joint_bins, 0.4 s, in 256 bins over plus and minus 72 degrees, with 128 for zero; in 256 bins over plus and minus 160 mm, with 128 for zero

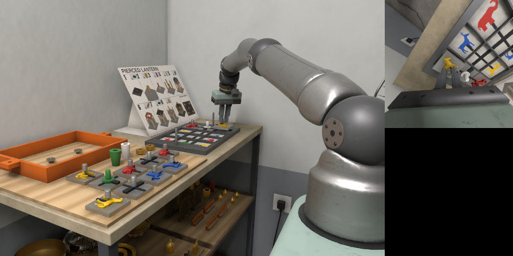R joints 48 68 -12 35 14 67 -12, 526 -599 64, 15 -14 -98, 69 72 0, 12. Torso joints 477. Base. Camera 52 559 328, 46 -86 -24, -88 -47 1

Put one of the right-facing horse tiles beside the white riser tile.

128 130 128 130 128 125 129 0 128 128 128 128
